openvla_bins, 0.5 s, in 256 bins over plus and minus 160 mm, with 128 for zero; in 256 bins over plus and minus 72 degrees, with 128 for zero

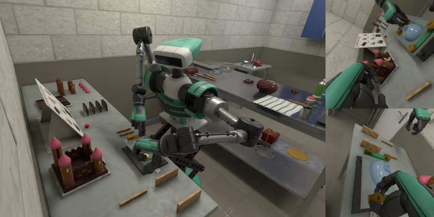R -114 122 1004, -8 89 46, 12 46 -88, 20, tips 22 30 124, 24 65 125, 7 66 125, -10 43 55, -22 42 51. L -76 197 646, -46 84 28, 61 53 -59, 16, tips 17 -26 107, 17 -69 108, 6 -44 74, -10 -40 66, -21 -39 60. Base. Camera 658, 7 -89 -45

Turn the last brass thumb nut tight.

129 128 128 129 118 122 65 134 115 131 129 137 130 129 137 130 128 128 128 128 128 128 128 128 128 128 128 128 41 128 128 128 128 128 128 128 128 128 128 128 128 128 128 128 128 128 128
